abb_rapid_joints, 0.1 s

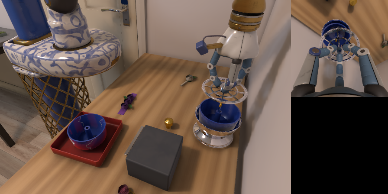R joints 16 53 16 60 -14 69 -102, 654 -83 977, -1 1 -100, -18 98 1, 17, tips 0 -16 146, 15 9 147, -14 9 145. Torso joints 582. Base. Camera 643 -525 1256, -35 70 -62, 90 43 -3
MoveAbsJ [16.1,53.5,16.4,59.8,-13.7,69.1,-101.7], vmax, fine, tool0;
g_MoveTo 17.5;
Set_thumb [0.0,-15.7,145.6];
Set_index [15.0,9.4,146.6];
Set_middle [-14.4,8.7,145.3];
Set_torso [582.0];
Set_base [0.0,0.0,0.0];

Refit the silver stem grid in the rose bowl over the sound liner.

MoveAbsJ [16.7,55.4,16.1,59.0,-14.2,67.7,-102.5], vmax, fine, tool0;
g_MoveTo 3.0;
Set_thumb [0.0,5.8,133.0];
Set_index [-13.1,-8.5,125.6];
Set_middle [11.1,-6.6,126.6];
Set_base [0.1,-0.1,0.0];
